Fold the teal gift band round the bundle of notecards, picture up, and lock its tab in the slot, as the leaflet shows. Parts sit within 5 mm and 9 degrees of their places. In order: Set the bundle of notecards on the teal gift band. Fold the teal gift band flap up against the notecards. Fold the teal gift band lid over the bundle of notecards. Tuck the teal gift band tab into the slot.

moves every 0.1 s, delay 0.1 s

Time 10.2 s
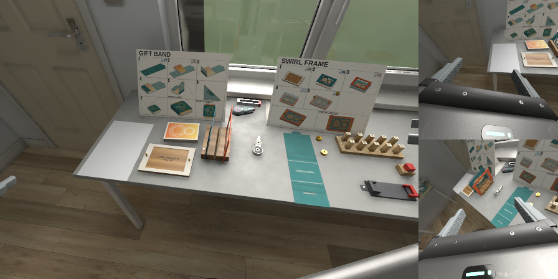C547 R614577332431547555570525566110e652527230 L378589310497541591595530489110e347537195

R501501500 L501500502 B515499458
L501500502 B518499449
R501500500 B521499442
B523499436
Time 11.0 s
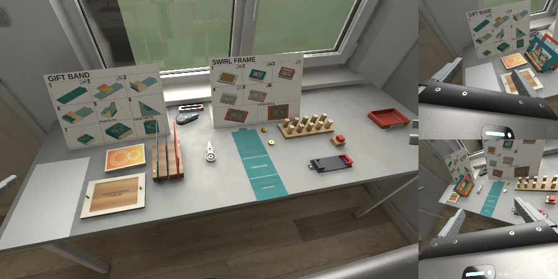C547 R614577332431547555570525566110e652527231 L379589311497541591595530489110e348538191

B528498420
B528498422
B527498425
B526498429
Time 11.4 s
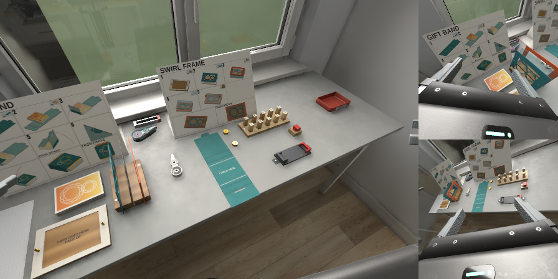C547 R614577332431547555570525566110e652527231 L379589311497541591595530489110e348538191

B524498434
B521498441
B518499449
L500499498 B516499457
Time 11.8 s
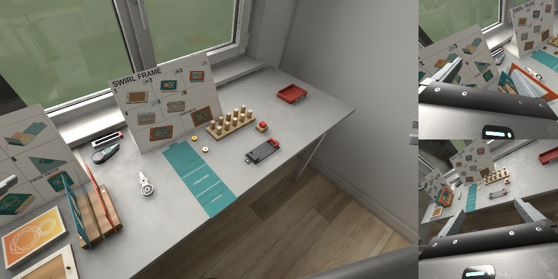C547 R614577332431547555570526566110e652527230 L379589311497542591595530489110e347538192

B512499466
R499500500 L499500499 B508499476
R499499500 B505499487
R499499500 L499499497
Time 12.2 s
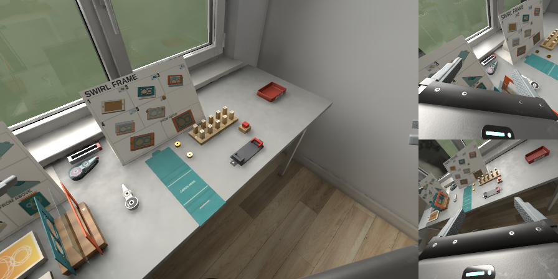C547 R614577332431547555570526566110e652527228 L379589310497542591595530489110e347537195

hold
hold
hold
hold
R489505500501495498460 L496508492496503500500 B500500500
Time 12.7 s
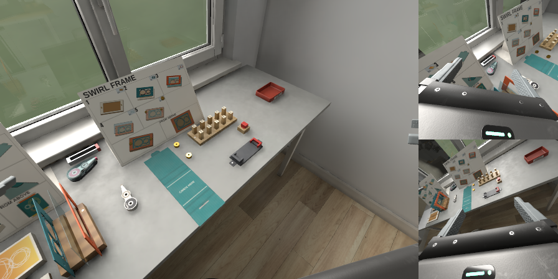C547 R614577332431547555570525566110e652527229 L378589310497541591595530489110e347537196

R477510500501491495460 L491516482491505501500
R467514500502486493460 L485524473486508501500
R463516500503484492460 L484529468484509500500
R459518500503482491460 L481531465482510500500
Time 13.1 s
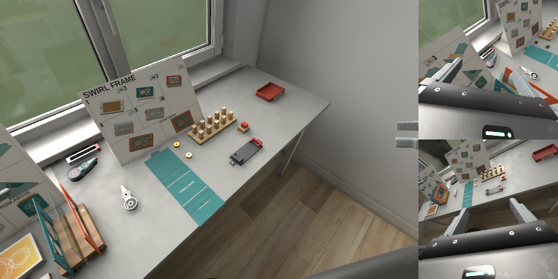C547 R606580332428550548564521574084e653526234 L375594304502551586594529480110e349531193

R458518500503483491460 L482532464482511501500
R458518500502482491460 L481532463481511501500
R459518500502482491460 L481532463481511501500
R460518500503482491470 L481531464482510501500
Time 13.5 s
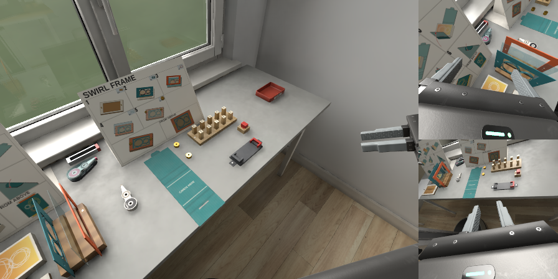C547 R590587332425558532546511588030e655528247 L368607290513570570589523461110e353522190

R460518500503483491500 L483533466482510501500
R461518500503483491500 L483538467483510501500
R461518500502483491500 L483543468484509501500
R461518500502483491500 L485548471486508501500
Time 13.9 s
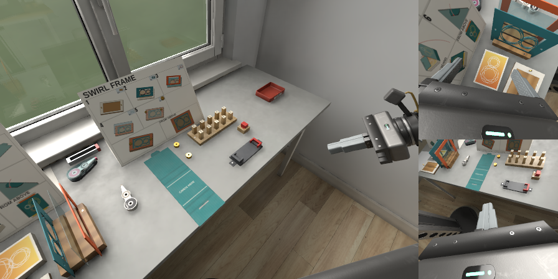C547 R574595332427566516524502597000e656536265 L361620276521585549582512444110e352521193

R460518500503482491500 L487549474488507501500
R460518500503482490500 L490541480491505501500
R460518500503482490500e468548567 L492531485493503501500
R461518501503482490500e462534565 L496517492496502500500
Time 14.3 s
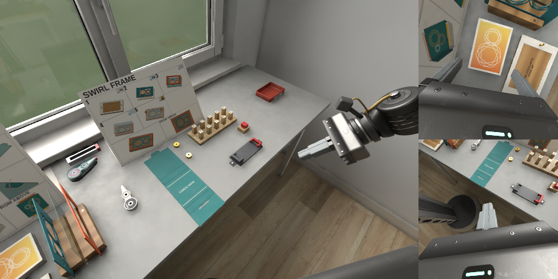C547 R558602332433574502499497600000e651556289 L356639265524592532576502435110e347530199

R462519501503482491500e459521560 L498507496498501500500
R464520500502482491500e457509556 L500501499
R465522500502483490500e457501550
R464527500503483490500e454497547
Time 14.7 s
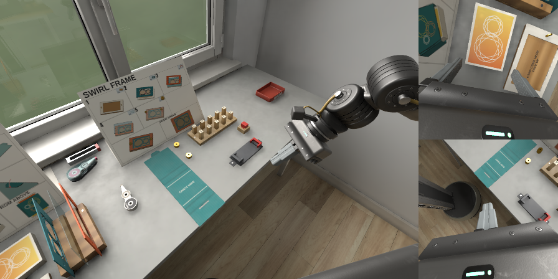C547 R543610332444582489474495596000e635566313 L355643263525593528575500434110e346533200

R462531501503483491500e451493544
R462537501503483491500e447493541
R463541502503484491500e447491536 L500500500
R465543502503484492500e445491532
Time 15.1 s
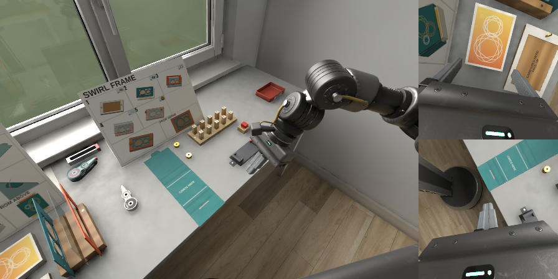C547 R528622332458589481452496587000e615564331 L355643263525593528575500434110e346533200

R469541502503486493500e446496526
R476532501502489494500e455502518
R482523501502492496500
R490513501501495498500
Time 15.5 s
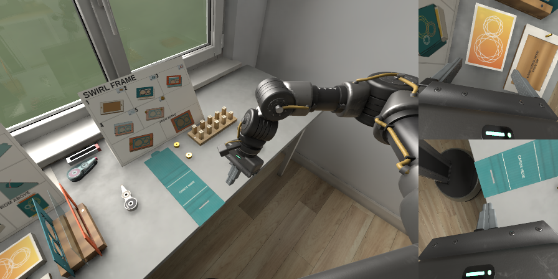C547 R516638333472593477435500576000e594563342 L355643263525593528575500434110e347533200

R496507500
hold
hold
hold
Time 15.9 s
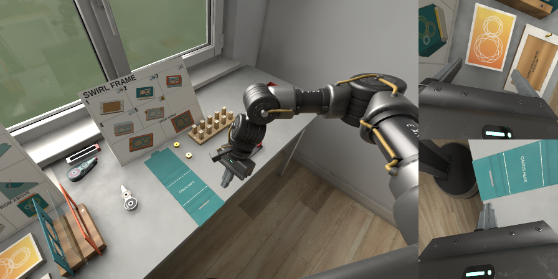C547 R513642333475594476431500573000e589564343 L355643263525593528575500434110e346533200

L498511501
L496521502500501500500
L496526502
L497522502
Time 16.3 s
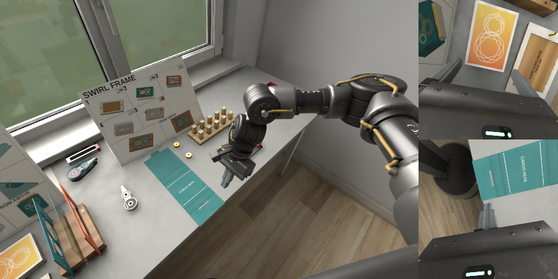C547 R513642333475594476432500573000e589564343 L354647264525593528575500433110e345537201

L499519501
L500515500
R500500500 L501510499
L500505500
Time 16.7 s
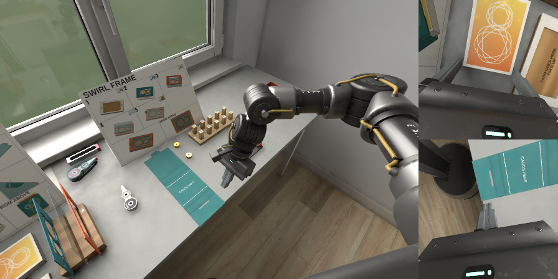C547 R513642333475594476432500573000e589564343 L354655264525593528574500433110e344544203

hold
L500501500
L500500500
hold
hold
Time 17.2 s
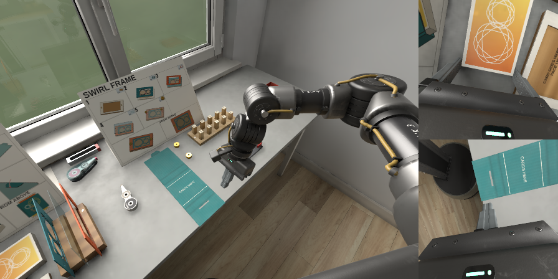C547 R513642333475594476432500573000e589564343 L354657264525593528574500433110e344545203

L500500500500500500482
hold
hold
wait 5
R492505496504500503500 L500486500
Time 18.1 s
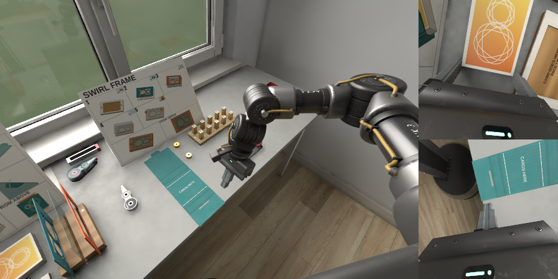C547 R513642333475594476432500573000e589564343 L354657264525593528574500433104e344545203

R482511492507499506500 L499470499
R473517487510499509500 L498454499
R469520485512500511500 L498446498
R468520485513500512500 L498441499
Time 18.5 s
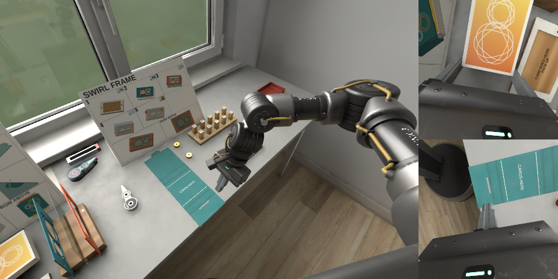C547 R507646330469594483431490572000e588569342 L353647264525593528574500433104e346537201

R471518487511500511500 L498441499
R478515490509500509500 L498443499
R485513493506500506500 L498447499
R493512496 L499456498
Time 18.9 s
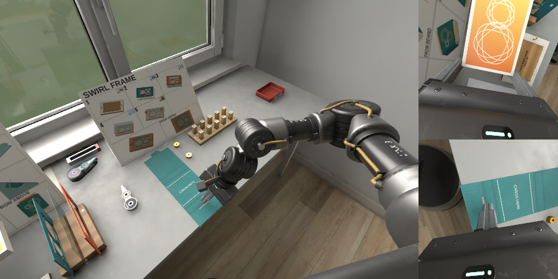C547 R495653325456590497434470569000e585580340 L352624263525593528574500433104e351519197

R497511499 L499466499
R500508500 L500482500
R500503500 L500493500
hold
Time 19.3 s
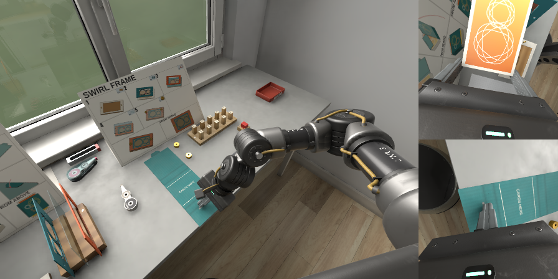C547 R493657324454589499435466568000e585585339 L352610263525593528574500433104e356509194

hold
hold
Le498508494
Le496517489
